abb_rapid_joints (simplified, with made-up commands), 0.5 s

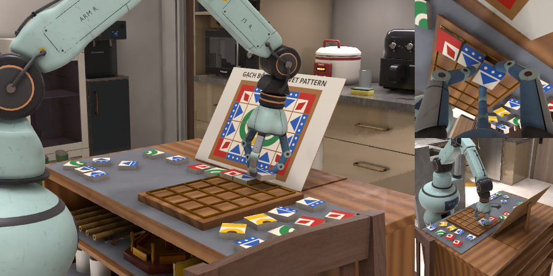R joints 16 39 88 10 55 68, 502 -125 70, -10 14 -99, -1 -99 -14, 45, tips 0 -25 145, 31 15 146, -29 13 146. Torso joints 286. Base. Camera -385 -1038 418, 61 76 -21, 78 -63 0
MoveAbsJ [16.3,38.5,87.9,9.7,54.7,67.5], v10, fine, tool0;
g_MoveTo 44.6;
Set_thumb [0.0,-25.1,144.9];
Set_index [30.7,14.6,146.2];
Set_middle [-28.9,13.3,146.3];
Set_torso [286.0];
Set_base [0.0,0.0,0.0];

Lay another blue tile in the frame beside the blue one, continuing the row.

MoveAbsJ [16.4,38.8,87.7,9.4,54.5,67.7], v10, fine, tool0;
g_MoveTo 30.0;
Set_thumb [0.0,-24.9,144.9];
Set_index [22.2,12.7,144.2];
Set_middle [-20.7,11.8,144.4];
